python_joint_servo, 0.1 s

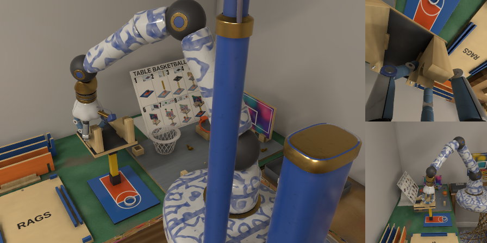R joints -16 25 24 103 -22 48 -40, 473 259 1034, 18 0 -98, -2 100 0, 15, tips 0 -24 146, 6 9 142, -5 9 142. Torso joints 584. Base. Camera -461 493 1657, 72 -45 -53, -52 -85 1
arm.servo_j([-0.284, 0.428, 0.415, 1.792, -0.376, 0.839, -0.704])
arm.gripper.move(0.015)
arm.move_thumb(0.000, -0.024, 0.146)
arm.move_index(0.006, 0.009, 0.142)
arm.move_middle(-0.005, 0.009, 0.142)
torso.move(0.584)
base.move(0.000, 0.000, 0.000)

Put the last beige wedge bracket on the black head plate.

arm.servo_j([-0.286, 0.434, 0.413, 1.794, -0.380, 0.832, -0.699])
arm.gripper.move(0.016)
arm.move_thumb(0.000, 0.014, 0.120)
arm.move_index(-0.001, -0.016, 0.130)
arm.move_middle(0.000, -0.017, 0.130)
